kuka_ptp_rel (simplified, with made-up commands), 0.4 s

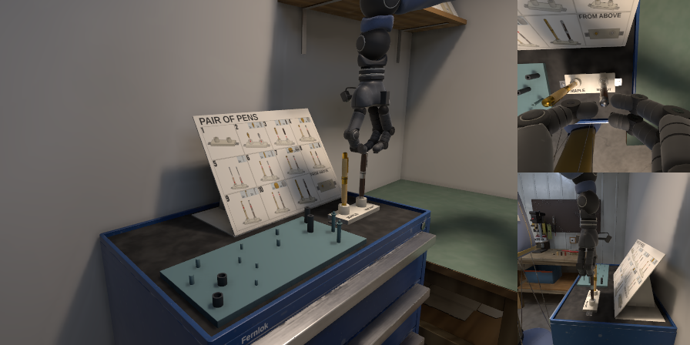R joints 128 60 -132 122 -74 10 -109, 617 -421 161, 0 -1 -100, -26 -97 1, 15, tips 0 -19 159, 15 18 160, -15 18 160. Torso joints 820. Base. Camera 304 400 312, 62 -75 -23, -77 -63 -2

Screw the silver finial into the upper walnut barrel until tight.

PTP_REL {A1 1.06, A2 0.25, A3 -1.41, A4 -0.30, A5 0.68, A6 0.31, A7 -36.68}
